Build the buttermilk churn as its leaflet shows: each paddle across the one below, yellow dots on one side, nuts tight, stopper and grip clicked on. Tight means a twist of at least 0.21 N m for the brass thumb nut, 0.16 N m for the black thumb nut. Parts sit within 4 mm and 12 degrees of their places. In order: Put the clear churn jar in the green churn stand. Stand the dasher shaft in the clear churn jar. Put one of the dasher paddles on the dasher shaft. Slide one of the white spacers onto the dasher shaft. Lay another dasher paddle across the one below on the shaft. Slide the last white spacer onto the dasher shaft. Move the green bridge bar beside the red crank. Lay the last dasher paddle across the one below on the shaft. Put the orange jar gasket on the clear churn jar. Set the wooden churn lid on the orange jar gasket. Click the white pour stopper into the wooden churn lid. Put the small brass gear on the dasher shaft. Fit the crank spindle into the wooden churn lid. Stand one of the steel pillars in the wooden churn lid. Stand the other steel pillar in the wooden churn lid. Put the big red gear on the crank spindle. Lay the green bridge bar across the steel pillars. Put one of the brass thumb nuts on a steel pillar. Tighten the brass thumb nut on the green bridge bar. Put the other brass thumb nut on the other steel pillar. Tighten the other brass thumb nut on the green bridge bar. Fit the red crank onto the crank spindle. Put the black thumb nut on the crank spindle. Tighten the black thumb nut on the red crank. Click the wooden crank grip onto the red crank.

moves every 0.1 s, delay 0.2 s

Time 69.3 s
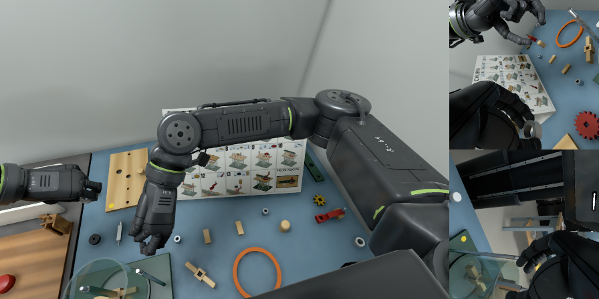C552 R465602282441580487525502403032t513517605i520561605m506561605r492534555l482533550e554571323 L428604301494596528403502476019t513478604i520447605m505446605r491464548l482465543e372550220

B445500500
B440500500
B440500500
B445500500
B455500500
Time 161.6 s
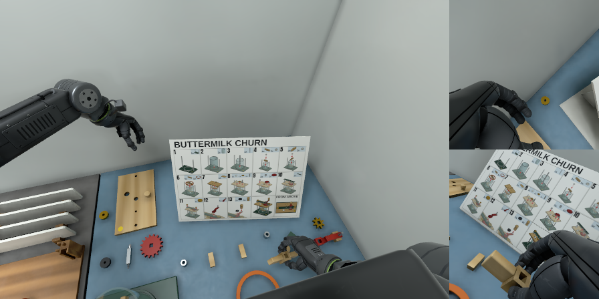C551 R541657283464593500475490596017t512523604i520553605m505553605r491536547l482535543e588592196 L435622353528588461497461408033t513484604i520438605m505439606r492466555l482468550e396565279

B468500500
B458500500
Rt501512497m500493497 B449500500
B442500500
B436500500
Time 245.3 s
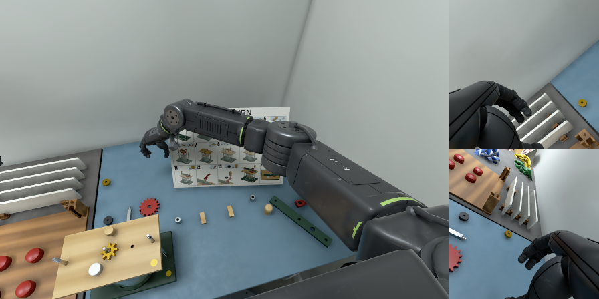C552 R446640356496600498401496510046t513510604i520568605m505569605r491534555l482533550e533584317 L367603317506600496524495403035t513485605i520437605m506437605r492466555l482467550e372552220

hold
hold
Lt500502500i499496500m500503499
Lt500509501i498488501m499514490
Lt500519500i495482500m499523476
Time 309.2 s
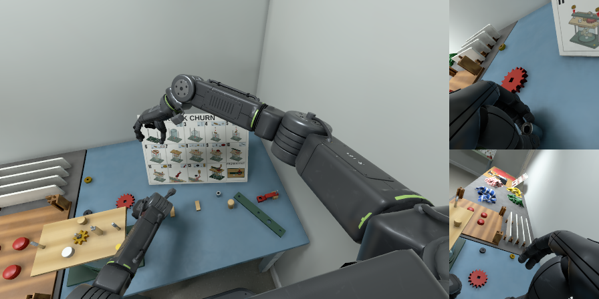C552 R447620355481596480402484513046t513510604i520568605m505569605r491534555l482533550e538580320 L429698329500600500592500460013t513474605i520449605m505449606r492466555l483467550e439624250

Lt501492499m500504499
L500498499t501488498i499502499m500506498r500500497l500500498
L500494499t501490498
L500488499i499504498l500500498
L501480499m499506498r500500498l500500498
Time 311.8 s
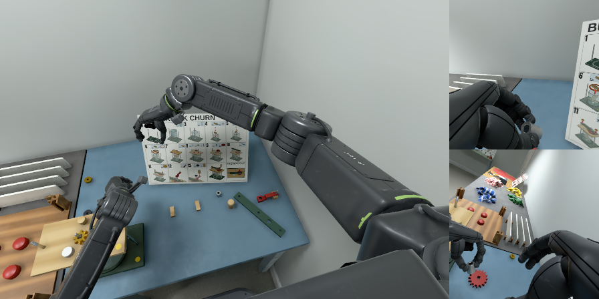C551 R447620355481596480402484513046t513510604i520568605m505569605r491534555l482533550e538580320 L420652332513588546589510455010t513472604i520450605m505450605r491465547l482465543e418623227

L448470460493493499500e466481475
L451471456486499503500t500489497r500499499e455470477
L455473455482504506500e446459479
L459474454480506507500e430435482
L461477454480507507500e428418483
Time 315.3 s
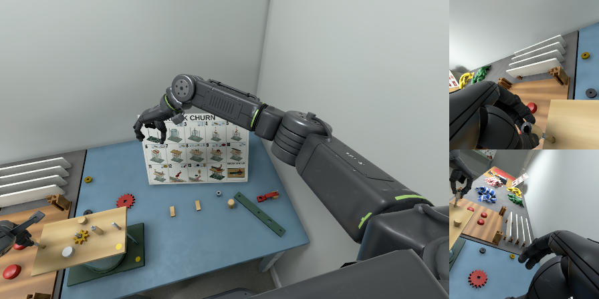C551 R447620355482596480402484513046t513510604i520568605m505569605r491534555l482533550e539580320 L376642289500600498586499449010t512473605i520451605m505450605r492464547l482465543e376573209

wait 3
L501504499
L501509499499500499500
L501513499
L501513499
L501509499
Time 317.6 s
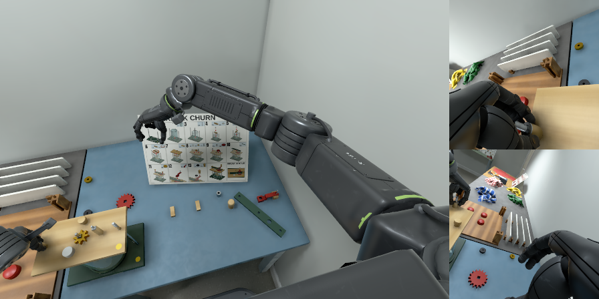C551 R447620355482596480402484513046t513510604i520568605m505569605r491534555l482533550e539580320 L376653289502600496585496448013t512475605i520449605m505449606r492464547l482465543e379582209

Lt500505500i500493500m500493500l500500502
Lr500500504l500501503
Lr500501504l501502505
Lr500501506
Ll500500502
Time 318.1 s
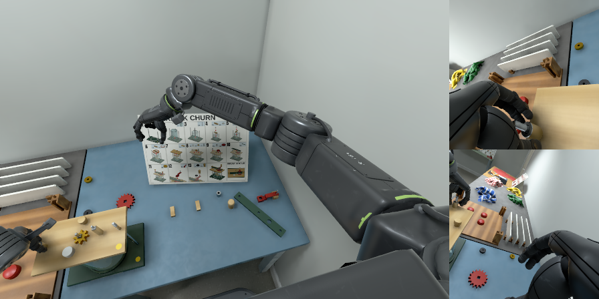C551 R447620355482596480402484513046t513510604i520568605m505569605r491534555l482533550e539580320 L376653289502600496586496448026t512480605i520442605m505441605r492465549l481465545e379582209

Lr500501504l500500501
L502489499r500500502l500500501
L502470499
L507456502500501500500l500500501
L516453506500505500500
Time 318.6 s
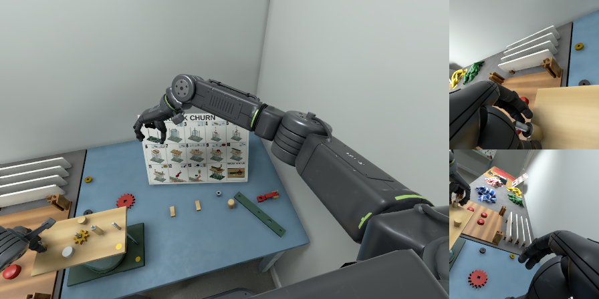C551 R447620355482596480402484513046t513510604i520568605m505569605r491534555l482533550e539580320 L376650289502600497586496448027t512481605i520441605m505441605r492466555l482467549e379579209

L531463514500510500500
L546478522500516500500
L557490528500520500500e510537521
L563497530501523500500e512538528
L564498531501523500500e509529535
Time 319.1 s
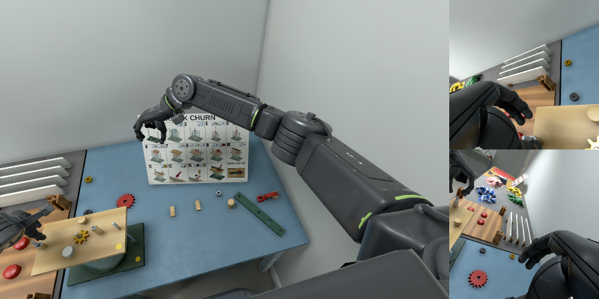C551 R447620355482596480402484513046t513510604i520568605m505569605r491534555l482533550e539580320 L389637296501600496577497436027t512481605i520441605m505441605r492466555l482467549e378580212

L565499531501523500500e507520542
L565499531501523500500e505512547
L565499531501523499500e507509550
L564499531501524499500e511511549
L564499531501523499500e517514548
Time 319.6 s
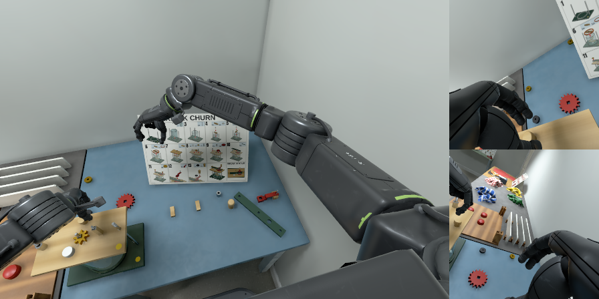C551 R447620355482596480402484513046t513510604i520568605m505569605r491534555l482533550e539580320 L415637309500600497552497414027t512481605i520441605m505441605r492466555l482467549e381589229

L564499531501523499500e522516547
L565500531501523499500e523511549
L565503530501523499500e525510548
L564508530501524500500e528510545
L562515529501523499500e533513540
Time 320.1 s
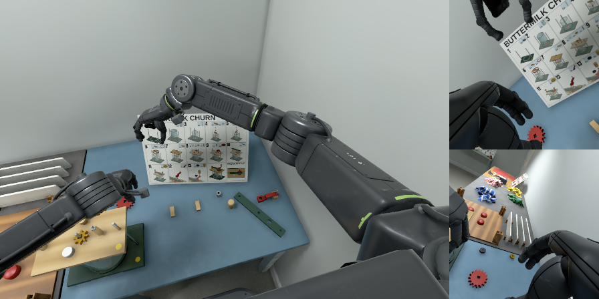C551 R447620355482596480402484513046t513510604i520568605m505569605r491534555l482533550e539580320 L441637322499600498521498402027t512481605i520441605m505441605r492466555l482467549e390594250

L560522529501522499500
L558529527501520499500
L555535526501519499500
L553539525501518499500
L552542524501518499500
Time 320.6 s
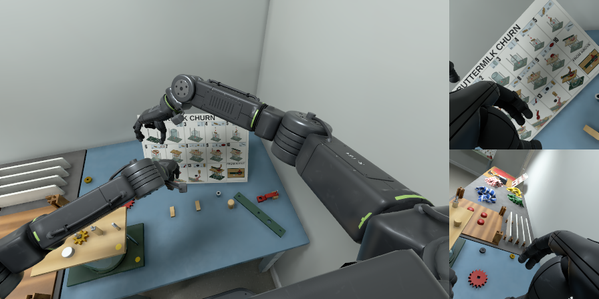C552 R447620355482596480402484513046t513510604i520568605m505569605r491534555l482533550e539580320 L464645333499600498492498400027t512481605i520441605m505441605r492466555l482467549e401599262

L551543524501518499500e544509525
L550542524502518499500e547506525
L546539522502516499500
L539533518501514499500
L528524513501510500500
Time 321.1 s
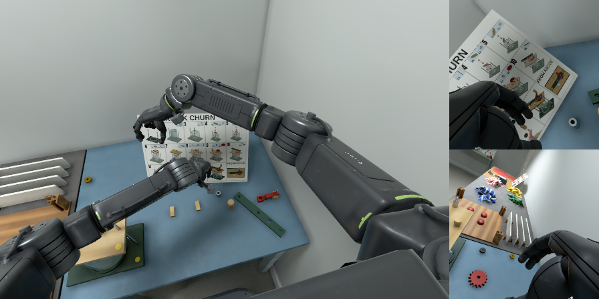C552 R447619355481596480402484513046t513510604i520568605m505569605r491534555l482533550e539580320 L487663345499600499464499407027t512481605i520441605m505441605r492466555l482467549e423604275

L515513507
hold
hold
hold
hold
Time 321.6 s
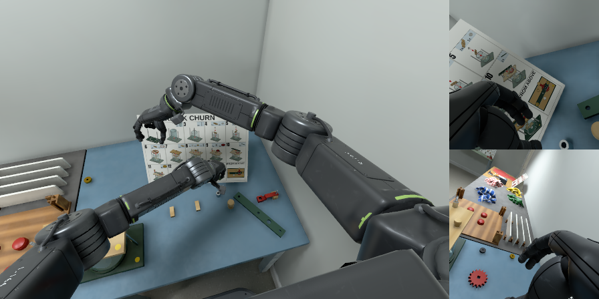C552 R447619355481596480402484513046t513510604i520568605m505569605r491534555l482533550e538580320 L494670349499600500456500410027t512481605i520441605m505441605r492466555l482467549e432604278

hold
hold
L500500499
L500501498
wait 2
L500499499
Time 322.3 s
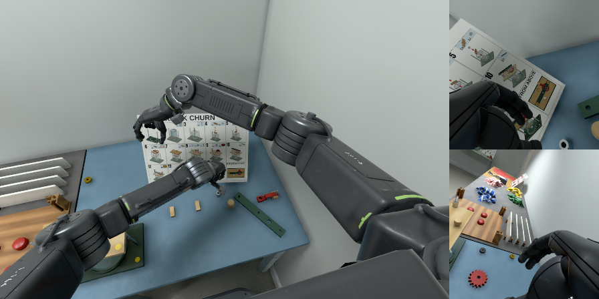C552 R447619355481596480402484513046t513510604i520568605m505569605r491534555l482533550e538580320 L494670349499600500456500410027t512481605i520441605m505441605r492466555l482467549e432604278

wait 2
R501502498 L500501499
R501508498e498507500 L500508499e501507502
R501517498e498516500 L500517499e501516502
R500526499e497525500 L500526499e501524501
R500531499e497529499 L500531499e503528500
R500531499e497529499 L500531499e503528500
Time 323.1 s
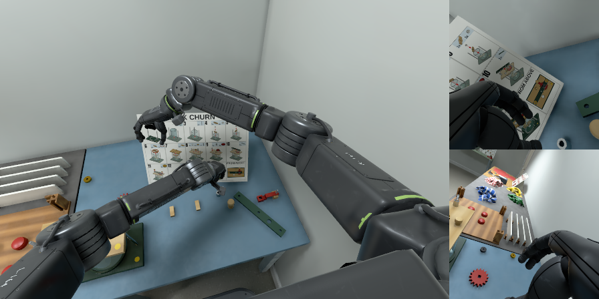C551 R447620355481596480402484513046t513510604i520568605m505569605r491534555l482533550e539581320 L494671349499600500456500410027t512481605i520441605m505441605r492466555l482467549e432605278

R500528498e497528499 L500529499e502527500
R500524498e498526500 L500524499e500526501
R500517498e499522501 L500517498e498523501
hold
hold
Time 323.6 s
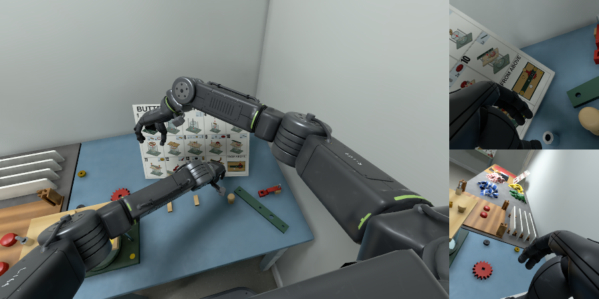C552 R447621355481596480402484513046t513510604i520568605m505569605r491534555l482533550e538582320 L494671349499600500456500410027t512481605i520441605m505441605r492466555l482467549e432605278

hold
R501500498
L501500499
hold
Lt500501500i500498500m500499500
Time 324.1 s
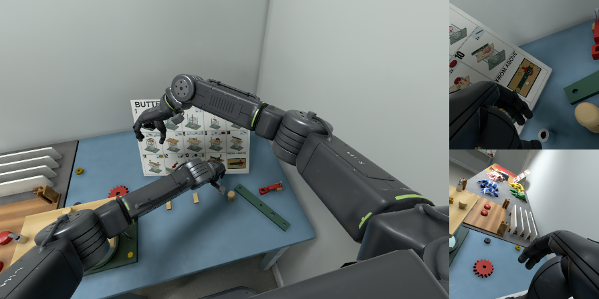C552 R447619355481596480402484513046t513510604i520568605m505569605r491534555l482533550e539580320 L494670349499600500456500410027t512481605i520441605m505441605r492466555l482467549e432604278

L501500500500501499500t500502500m500498500
L501501502
L501501502
hold
hold
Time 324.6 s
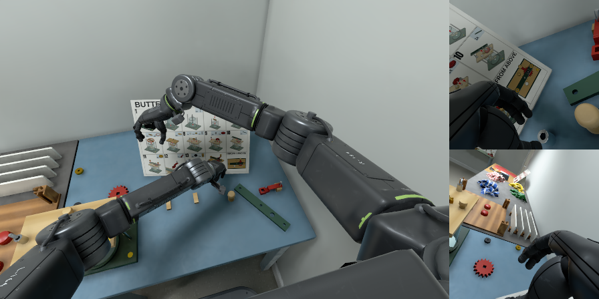C552 R447620355481596480402484513046t513510604i520568605m505569605r491534555l482533550e539580320 L495670349500600500455500411031t512482605i520440605m505439605r492466555l482467549e433604278

hold
L500510498
L499520498
L500527498
L500526498t501496500i500502500m500503500
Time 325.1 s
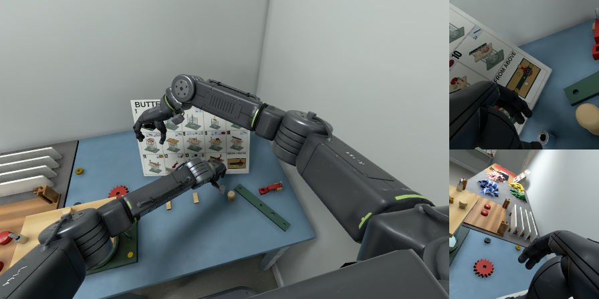C552 R447620355481596480402484513046t513510604i520568605m505569605r491534555l482533550e539580320 L495672349500600500455500411031t512482605i520439605m505439605r492466555l482467549e433604278

L500518498t501494500i500505500m500505500
Lm500505500
Lt500495500i500505500m500506500
Lt500496500i500505500m500506500
Lt500496500i500505500m500506500
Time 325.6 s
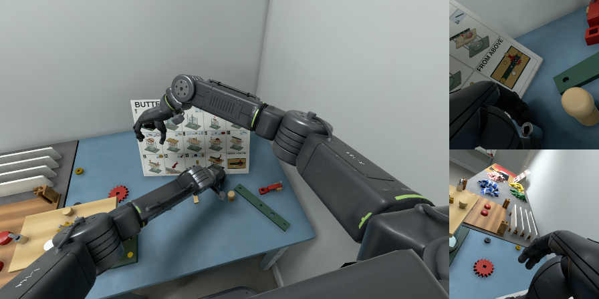C552 R447620355481596480402484513046t513510604i520568605m505569605r491534555l482533550e539580320 L494680349500600500455500411020t513477605i520444605m505444606r492466555l482467549e438606277

Lt500495500i500505500m500506500
Lt500499500i500505500m500501500
Li500505500
Lt500496499i499501500m500503499
Lt500491498i499501499m500506498r500500499
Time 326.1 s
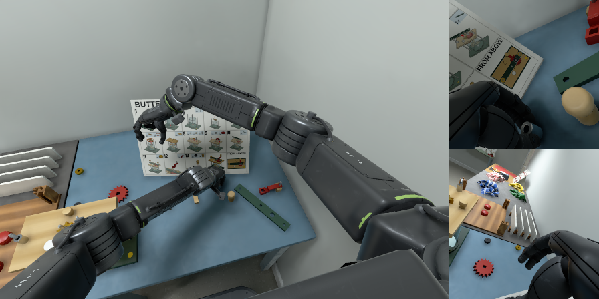C552 R447620355481596480402484513046t513510604i520568605m505569605r491534555l482533550e539580320 L494680349500600500455500411013t513475605i521451606m505448606r492466555l482467549e438606277

Lt501488497i499502499m500507498r500500497l501500498
L500499499i499504499m500506498
L500494499i499504499
L500488499m500506497r500500498l500500498
L500479499t500489497r500500498
